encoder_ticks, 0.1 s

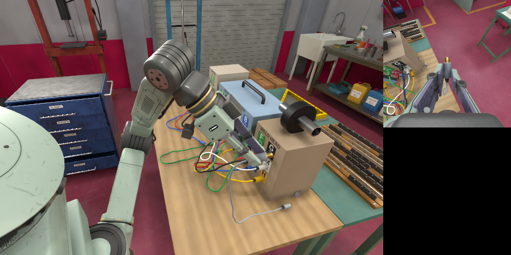R joints -57 112 24 103 65 103 151, 574 -66 1256, 52 -45 -72, -66 -75 -1, 17. Torso joints 564. Base. Camera 299 -276 1549, 42 70 -57, 86 -51 0
1404,3319,2320,3218,2787,3217,3769,17,564,0,0,2048

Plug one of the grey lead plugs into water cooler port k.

1398,3317,2228,3203,2728,3235,3784,0,564,0,0,2048
